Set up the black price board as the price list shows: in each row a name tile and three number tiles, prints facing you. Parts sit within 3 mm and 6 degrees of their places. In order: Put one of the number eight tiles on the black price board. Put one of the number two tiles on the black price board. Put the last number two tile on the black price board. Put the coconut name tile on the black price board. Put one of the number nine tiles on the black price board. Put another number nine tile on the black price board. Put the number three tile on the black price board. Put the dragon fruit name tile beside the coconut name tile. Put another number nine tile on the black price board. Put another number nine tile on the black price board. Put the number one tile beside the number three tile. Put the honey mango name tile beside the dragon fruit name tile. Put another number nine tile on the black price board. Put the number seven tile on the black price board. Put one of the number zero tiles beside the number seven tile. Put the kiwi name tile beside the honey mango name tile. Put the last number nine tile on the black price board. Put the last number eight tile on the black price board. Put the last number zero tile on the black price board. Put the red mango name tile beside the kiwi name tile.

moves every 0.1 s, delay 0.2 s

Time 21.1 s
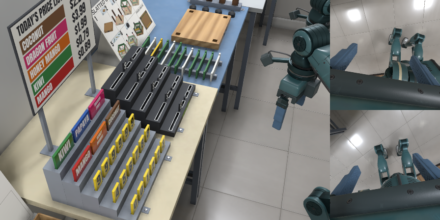C542 R619671496500600499565500576110e688632521 L586662429501600501566499575110e620637369

hold
R500498500 L500498500
R500494500e500494500 L500494500e500494500
R500488500e500486500 L500488500e500487500
R500482500e500481500 L500482500e500481500
R500477500e500479500 L500477500e500479501
R500474500e499479499 L500474500e500477502
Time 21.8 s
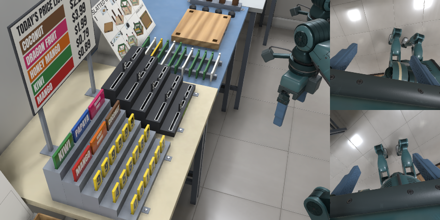C542 R619667496500600499565500576110e687630521 L586658429501600501566499575110e620634369

R500477500e500479500 L500477500e500479501
R500478500e500479500 L500478500e500479501
R500479500e500479500 L500479500e500479500
R500479500e500479500 L500479500e500479500
R500479500e500479500 L500479500e500479500
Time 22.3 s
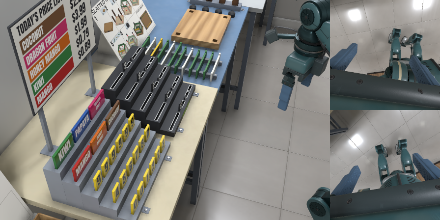C542 R619654496500600499565500576110e687618520 L585645429501600501566499575110e620623370

R500480500e500479500 L500480500e500479500
R500480500e500479500 L500480500e500479500
R500481500e500480500 L500481500e500480500
R500480500e500480500 L500480500e500480500
R500480500e500480500 L500480500e500480500
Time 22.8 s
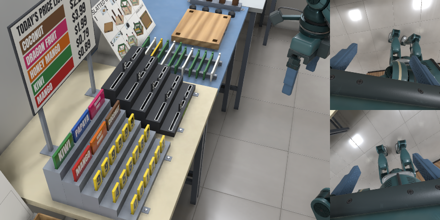C542 R619643496500600499565500576110e687607520 L586633429501600501566499575110e620611370

R500481500e500480500 L500481500e500480500
R500481500e500480501 L500481500e500480499
R500484500e501480502 L500484500e499481498
R500489500e501483502 L500489500e499485497
L500495500
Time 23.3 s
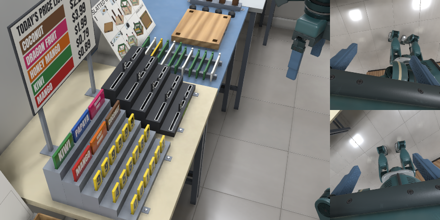C542 R619632496500600499565500576110e687596521 L586623429501600501566499575110e620600370

hold
hold
hold
hold
R500499500 B501501502
B505503508
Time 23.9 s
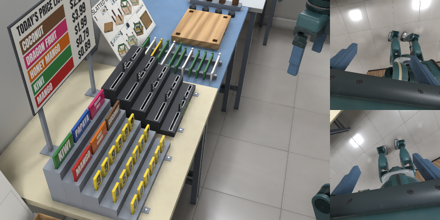C542 R619630496500600499565500576110e688592521 L586621429501600501566499575110e620596369

B511506518
B518510529
B524514538
B529517547
B534520556
